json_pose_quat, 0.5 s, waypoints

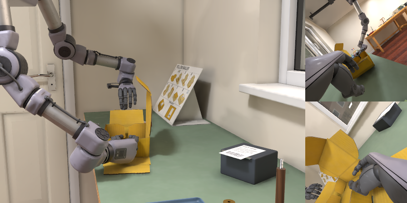R 374 -79 867, 5 100 -3, 99 -6 -12, 7, tips 19 30 123, 22 61 124, 5 43 73, -11 40 65, -27 38 58. L 369 305 902, 1 -48 -88, 0 88 -48, 46, tips 15 -16 124, 23 -77 126, 5 -77 125, -14 -78 121, -35 -78 109. Base. Camera 366 -1242 1180, 8 98 -16, 100 -9 -1
{"right": {"position": [0.374, -0.079, 0.867], "rotation": [0.508, -0.549, -0.463, -0.477], "gripper": 0.007, "thumb": [0.019, 0.030, 0.123], "index": [0.022, 0.061, 0.124], "middle": [0.005, 0.043, 0.073], "ring": [-0.011, 0.040, 0.065], "little": [-0.027, 0.038, 0.058]}, "left": {"position": [0.369, 0.305, 0.902], "rotation": [0.003, -0.001, 0.968, -0.249], "gripper": 0.046, "thumb": [0.015, -0.016, 0.124], "index": [0.023, -0.077, 0.126], "middle": [0.005, -0.077, 0.125], "ring": [-0.014, -0.078, 0.121], "little": [-0.035, -0.078, 0.109]}, "base": [0.000, 0.000, 0.000]}

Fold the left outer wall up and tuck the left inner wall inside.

{"right": {"position": [0.373, -0.078, 0.863], "rotation": [0.512, -0.550, -0.460, -0.473], "gripper": 0.015, "thumb": [0.015, 0.025, 0.124], "index": [0.023, 0.068, 0.125], "little": [-0.027, 0.038, 0.059]}, "left": {"position": [0.368, 0.290, 0.887], "rotation": [0.003, 0.000, 0.969, -0.249], "thumb": [0.015, -0.015, 0.124], "middle": [0.005, -0.078, 0.125]}}
